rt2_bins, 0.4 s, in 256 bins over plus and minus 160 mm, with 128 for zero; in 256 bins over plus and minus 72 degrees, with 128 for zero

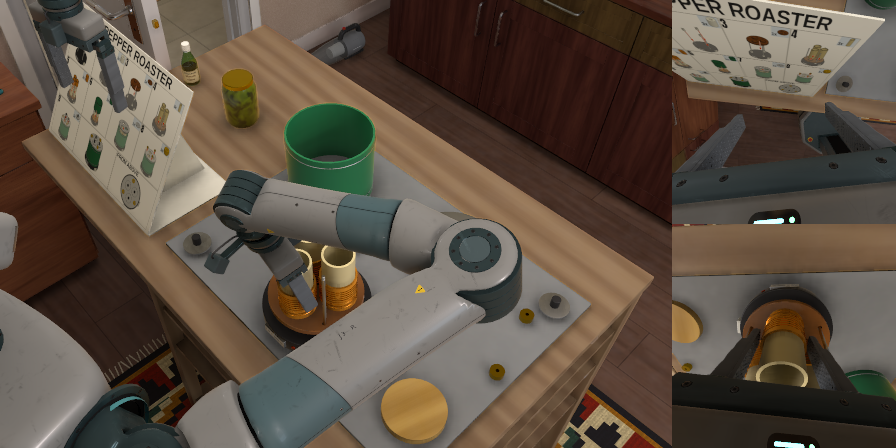R 478 -128 126, 24 -11 -96, 42 91 0, 75. L 543 360 297, 0 0 -100, 0 -100 0, 128. Base. Camera -57 -558 1056, 56 36 -75, 54 -84 -1

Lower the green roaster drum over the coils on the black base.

0 129 128 168 128 128 128 106 128 128 128 128 128 128 0 128 128 128
